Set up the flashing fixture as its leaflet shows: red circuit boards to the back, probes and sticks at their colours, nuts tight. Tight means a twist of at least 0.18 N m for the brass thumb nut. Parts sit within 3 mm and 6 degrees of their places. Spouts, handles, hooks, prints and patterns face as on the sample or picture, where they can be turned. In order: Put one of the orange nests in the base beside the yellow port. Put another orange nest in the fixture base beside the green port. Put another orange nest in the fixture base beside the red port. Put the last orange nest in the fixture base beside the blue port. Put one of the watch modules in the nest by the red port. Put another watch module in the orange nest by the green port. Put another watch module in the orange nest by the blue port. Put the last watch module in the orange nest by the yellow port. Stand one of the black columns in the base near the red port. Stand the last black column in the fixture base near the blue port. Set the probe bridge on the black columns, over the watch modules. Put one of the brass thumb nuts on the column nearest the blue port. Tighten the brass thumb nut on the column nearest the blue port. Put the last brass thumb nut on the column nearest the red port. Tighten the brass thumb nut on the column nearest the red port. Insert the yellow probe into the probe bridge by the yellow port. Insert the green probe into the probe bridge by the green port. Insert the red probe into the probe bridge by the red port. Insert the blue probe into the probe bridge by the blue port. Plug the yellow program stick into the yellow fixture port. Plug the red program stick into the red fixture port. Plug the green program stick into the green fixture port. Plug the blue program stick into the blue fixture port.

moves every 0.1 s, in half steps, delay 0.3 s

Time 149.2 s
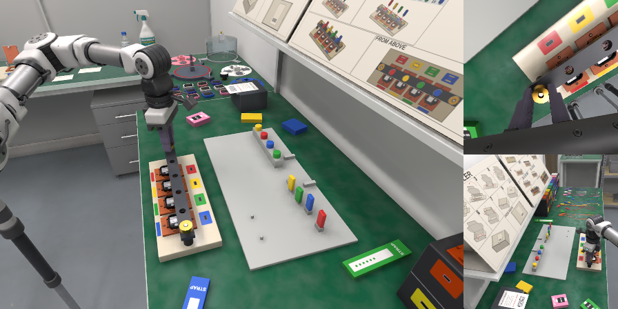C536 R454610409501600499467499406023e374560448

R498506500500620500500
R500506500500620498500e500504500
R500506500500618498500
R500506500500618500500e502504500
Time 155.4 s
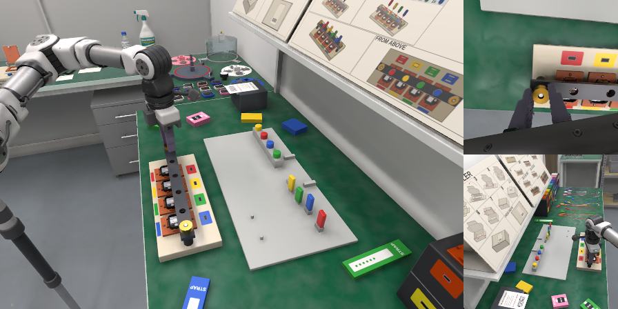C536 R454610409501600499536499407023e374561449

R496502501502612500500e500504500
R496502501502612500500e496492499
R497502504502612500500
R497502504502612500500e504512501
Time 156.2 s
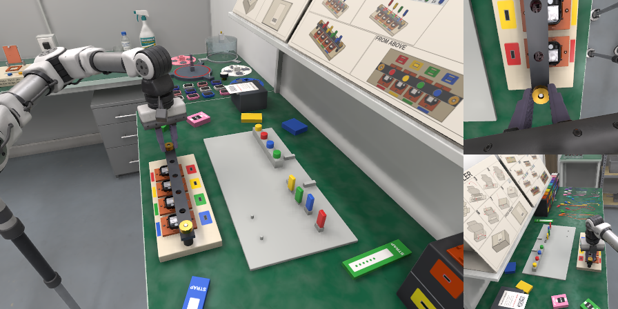C536 R454610408500600498403500474023e375565449

R499500504502612498500
R499500504502612498500
R501500504502612498500e498496500
R502500502502612498500e498484498
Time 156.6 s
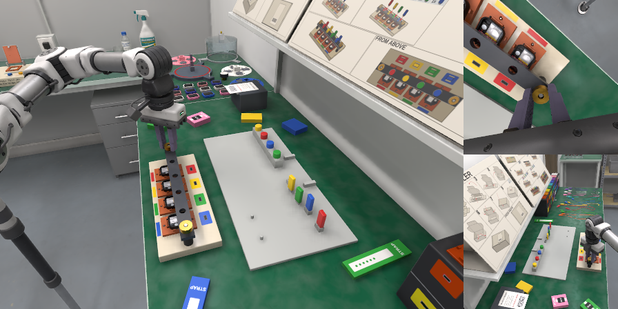C536 R454610408500600499417500555023e375565449

R502502502500612498500
R502502502500604500510
R502500502502566500500
R502500500500524498500
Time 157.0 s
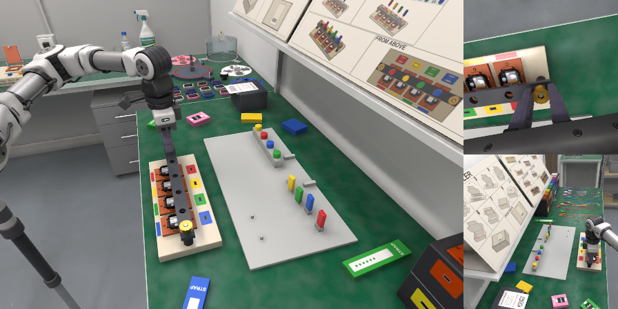C536 R454610409500600499486501599023e375566449

hold
hold
hold
R500502500500452500500
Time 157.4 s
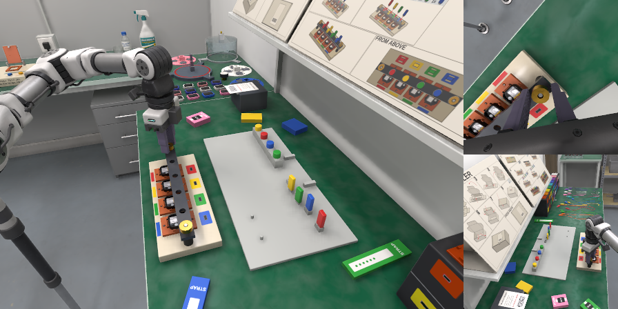C536 R454610409500600500525500597033e375568449

R500502500500406500500
R500500500500388500500
R500498500500388500500
R500500502500388500500
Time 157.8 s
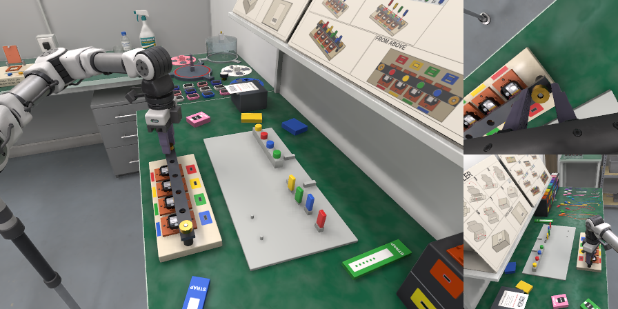C536 R454610409500600500491500600033e375565449

R500500500500388500500e493466495
R500500500500386500500
R500500500500386500500
R500500500500388498500
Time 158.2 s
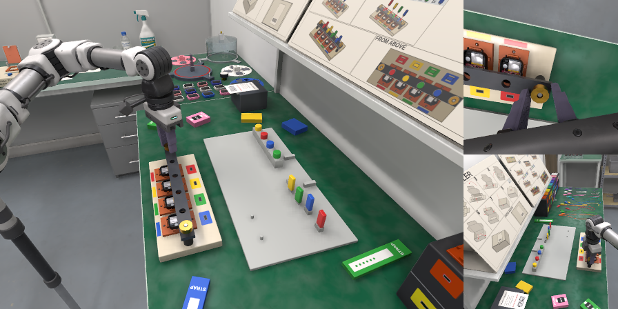C536 R454610409500600500420500560033e374559448

R500498500500388498500
R500498502500388500500e492458488
R500500502498388500500
R500500500498388498500e496492497
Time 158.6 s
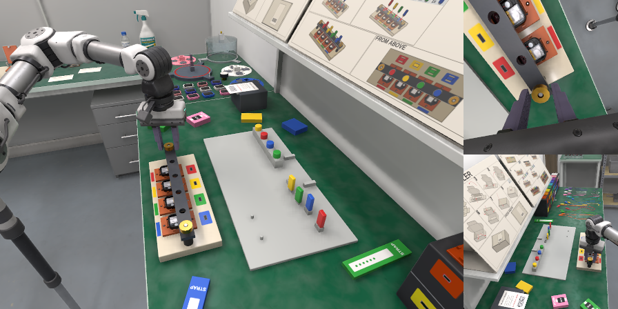C536 R454610409500600500402500479033e373551446

R500500500500386498500e498498500
R500500500500386500500e502506502
R500500498500388500500e504504501
R500500498500388500500e500502502
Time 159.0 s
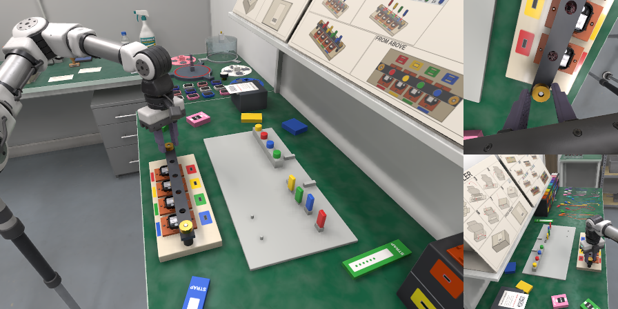C536 R454610409500600500451500413033e372547445

R500500500500388500500e500502502
R500500500500388498500
R500500500500388498500e498500500
R500500500500386500500e502504500
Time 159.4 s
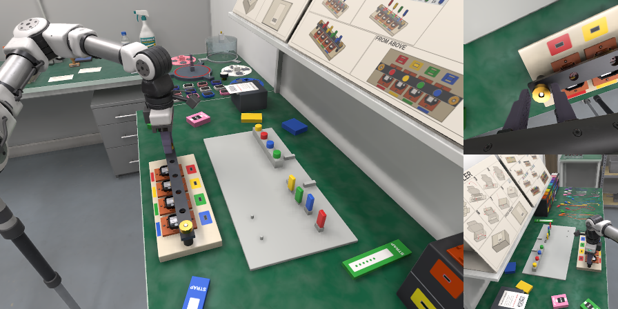C536 R454610409500600500532500405033e372547445

R500502500498386500500e500506502
R500500500500388500500e502502500
R500500500500388500500e500494498
R500500500500388500500e500504502
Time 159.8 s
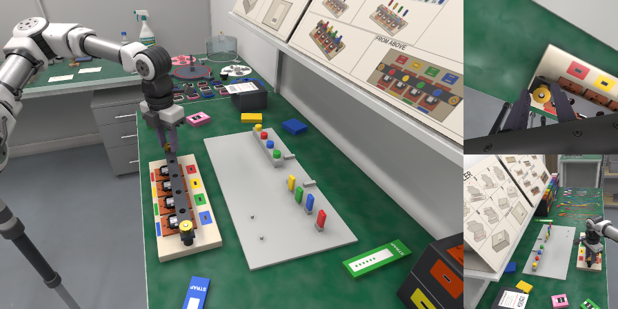C536 R454610409500600500592500462033e372547445

R500500500500394500481
R500500500500434500500
R500500500500476500500
hold
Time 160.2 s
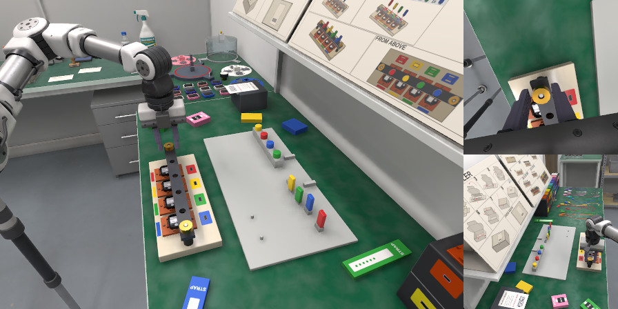C536 R454610409500600500591500542033e372546445

hold
hold
hold
hold
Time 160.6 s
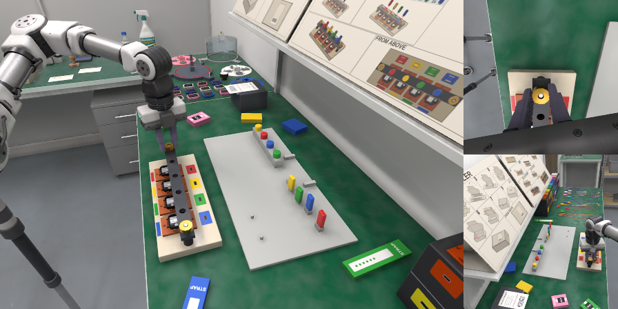C536 R454610409500600500586500551023e372545444

R500500500500548500500
R500500500500594500500e504540513
R500500500500612500500
R500500500500612500500
R500500500500612500500
R498500500500612500500
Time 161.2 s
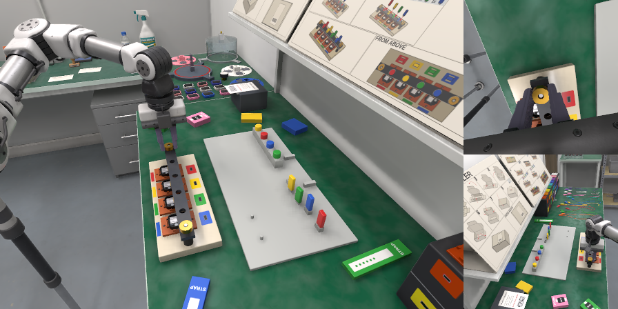C536 R454610409500600500600500509023e373551446

R498500500500614500500
R498500500500614500500e505538507
R498500500500612500500
R498500500500612500500
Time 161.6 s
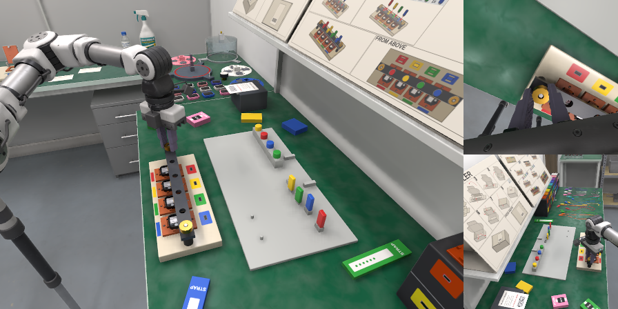C536 R454610409500600500573500431023e373558448

R498500502500614500500
R498500502500614500500
R498500502500612500500e498496500
R498500502500612500500
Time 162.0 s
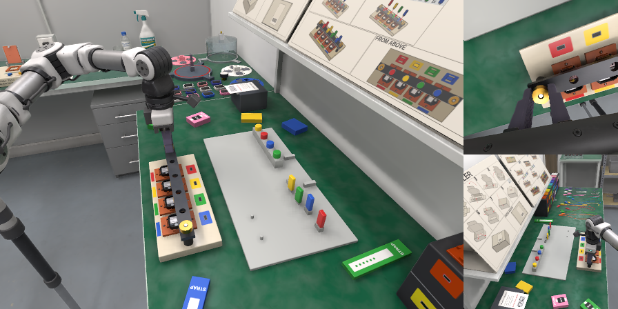C536 R454610409500600499497499400023e375565449

R498500502500612500500
R497500504500612500500e496494499
R497500504502612498500e492484499
R499500504502612498500
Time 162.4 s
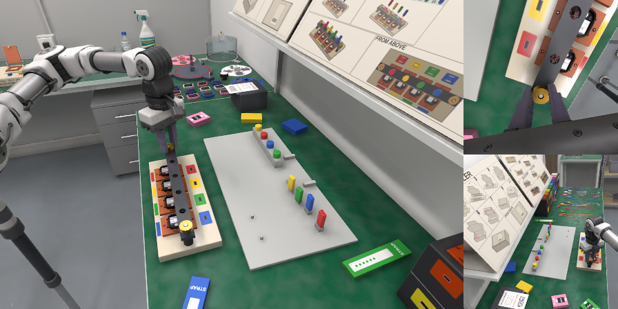C536 R454610409500600499423499437023e375567449

R499500504502614500500e498502502
R499500504500614500500e498486498
R499500504500612500500
R499500504502612498500
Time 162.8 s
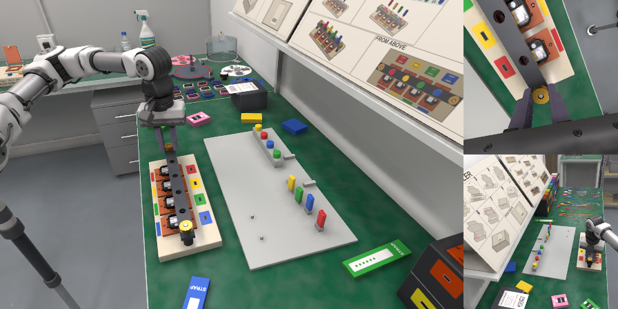C536 R454611408500600499401500516023e375566449

R501500504502612498500e496490499
R502500502502612500500
R502500502502612500500
R502500502500606498510
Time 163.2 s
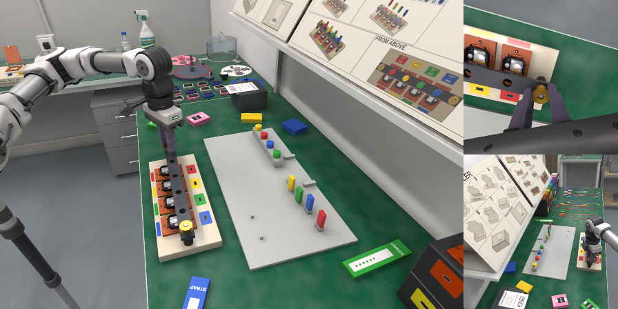C536 R454611409500600499447501585023e375566449

R502500502500566498500
hold
R502500500500504500500
hold
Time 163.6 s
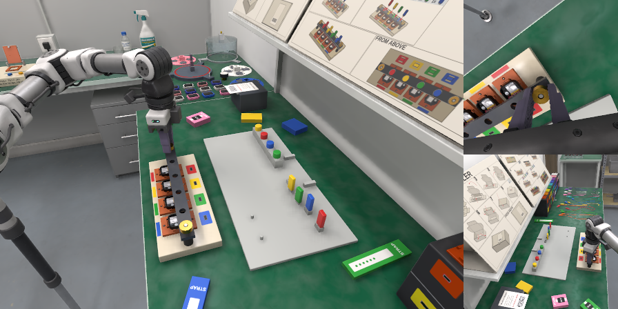C536 R454611409500600499522501598023e376569449

hold
hold
R500500500502452500500
R500500500502406500500e492470499
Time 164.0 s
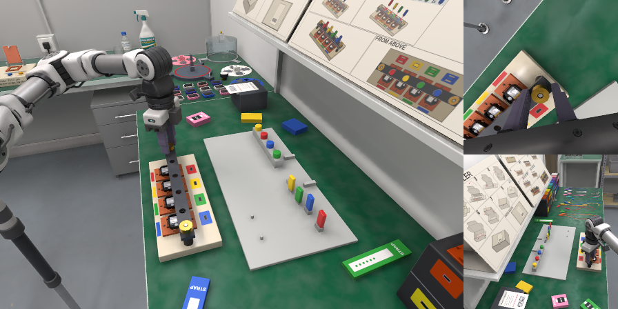C536 R454611409500600499526501597033e376569449

R500500500500388500500
R500500500500388498500
R500500502500388498500
R500500500500386500500
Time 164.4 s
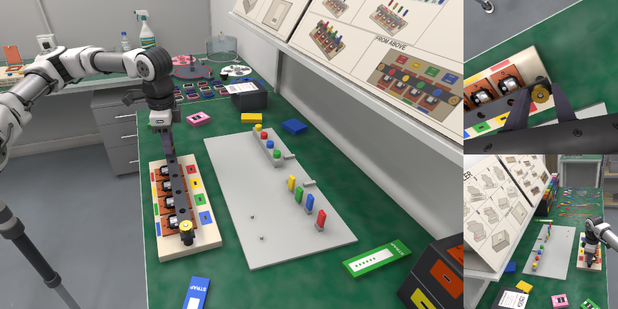C536 R454611409500600500471500596033e375564449

R500498500498386500500
R500500500498388500500
R500500500500388500500
R500500500500388500500
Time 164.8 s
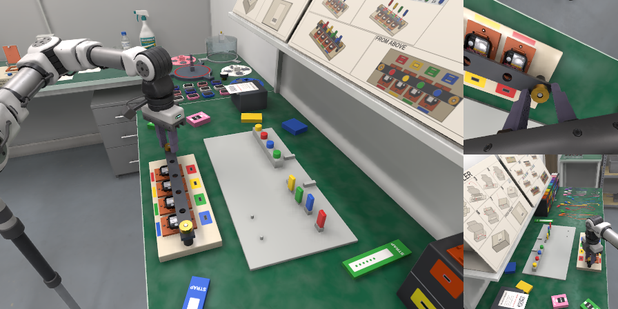C536 R454611409500600500409500542033e374558448

R500500500500388498500e492458488
R500500502500388498500
R498498500500388500500e495476493
R500500500500386500500e500498500
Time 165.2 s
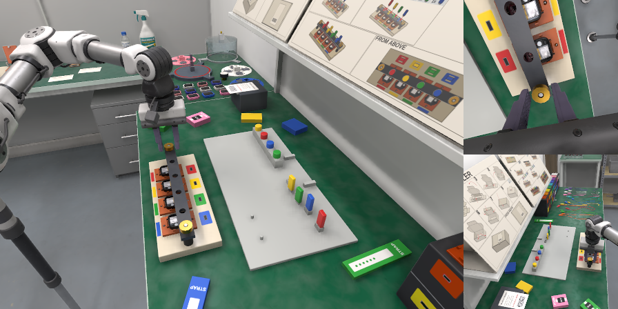C536 R454611409500600500408500460033e372550446

R500500500500386500500
R500500500500388498500e500506502
R500500500500388498500
R500500500498388500500e500510502
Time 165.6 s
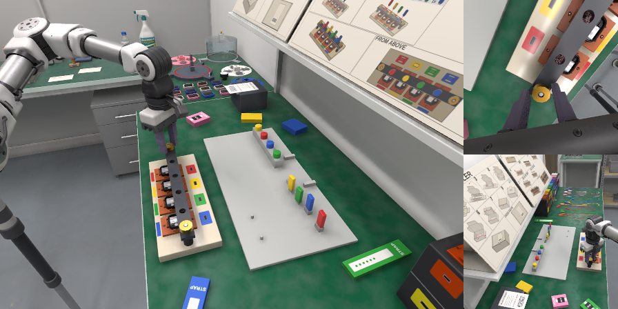C536 R454611409500600500470500405033e372546445

R500500500500388500500e502504500
R500500498500388500500e500494498
R500500500500386500500e502500500
R500500500500386500500
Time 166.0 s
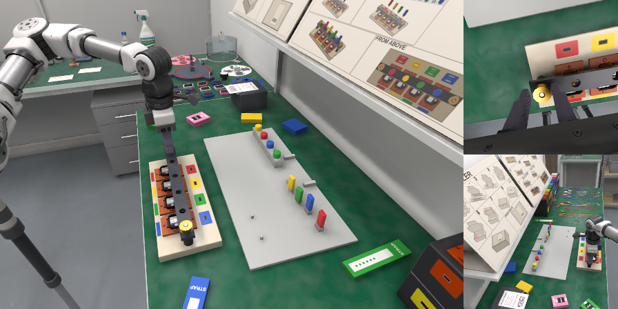C536 R454611409500600500551500414033e372548445

R500500500500388498500e500506502
R500500500500388498500
R500500500500388500500e500498500
R500500500500394500481e502506502
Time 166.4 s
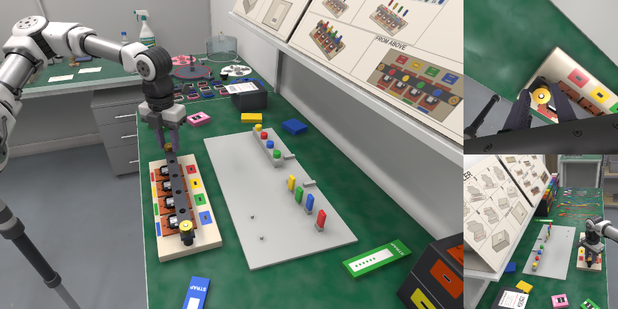C536 R454611409500600500598500481033e372547445

R500500500500434500500
R500500500500476500500
hold
hold
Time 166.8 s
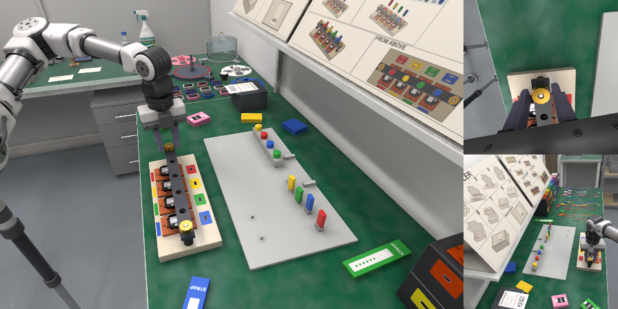C536 R454611409500600500587500549024e372547445

hold
R500500500500548500500
R500500500500594500500e504538511
R500500500500612500500
R500500498500612500500
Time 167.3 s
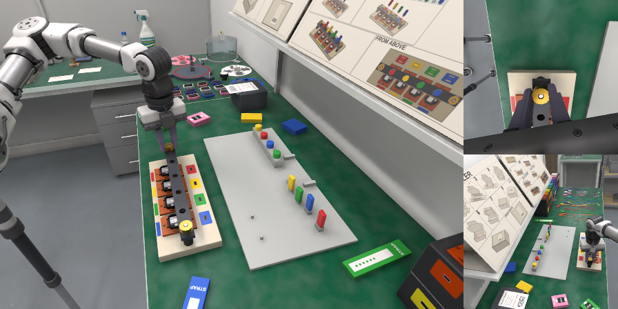C536 R454611409500600500588500547023e372548445

R500500498500614500500
R498500500500614500500
R498500500500612500500e505536507
R498500500500612500500
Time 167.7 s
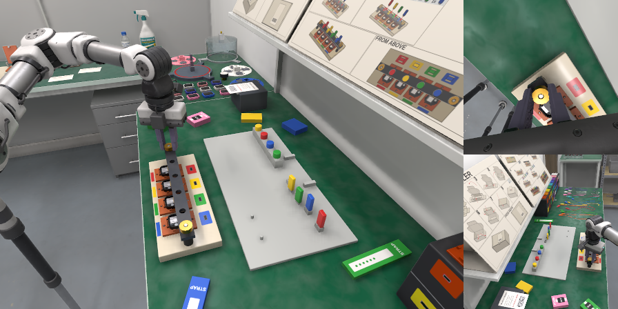C536 R454611409500600500594500467023e373556448

R498500500500614500500
R496500499500614500500
R496500499500612500500
R496500501500612500500e500506500
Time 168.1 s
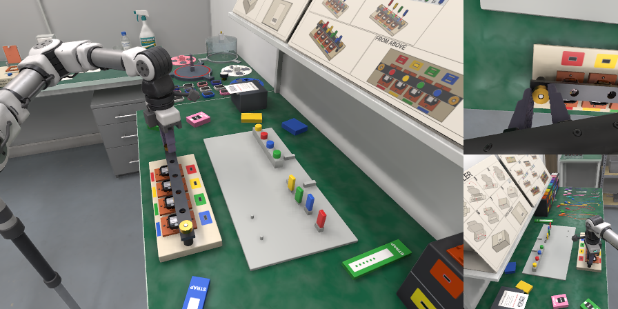C536 R454611409500600499537499407023e374563449

R498500502500612500500e494496501
R498500502502612500500
R498500502502614500500
R497500504500614500500e494488499
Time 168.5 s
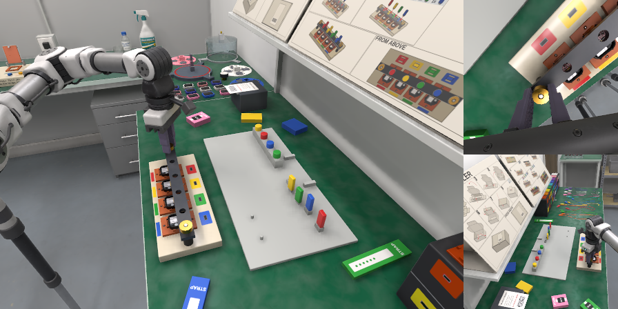C536 R454611409500600499455499411023e375565449

R497500504500612498500
R499500504500612498500
R499500504502612500500e500496500
R499500504502612498500e494486499
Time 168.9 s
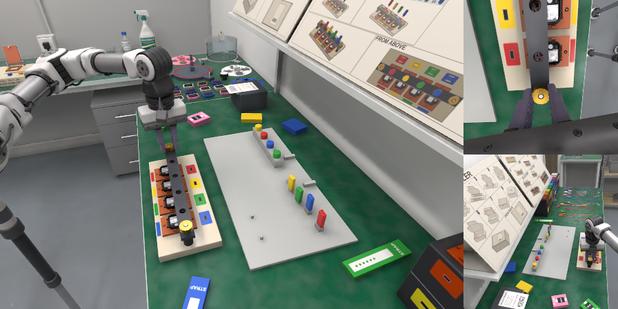C536 R454611408500600499403500475023e375566449

R499500504502612498500
R501500504502614500500e504506501
R501500504500614500500e496486499
R502500502500612498500
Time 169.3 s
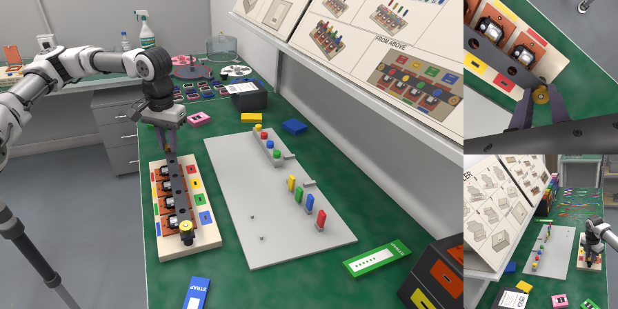C536 R454611408500600499417500556023e375566449

R502500502500612498500
R502500502500604498510
R502500500500566498500
R502500500
